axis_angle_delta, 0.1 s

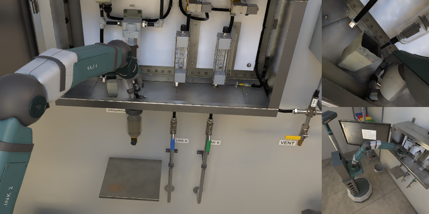R 690 -230 -3, -1 -15 -99, 99 -16 1, 9, tips 17 29 106, 18 62 108, 6 44 73. Camera -242 -345 584, 83 3 -55, 5 -100 3

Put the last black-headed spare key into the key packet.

position: 0.0 0.0 0.0; gripper: 0.4; thumb: 0.1 0.3 -0.1; index: 0.1 -0.4 -0.2; middle: 0.0 0.0 -0.3
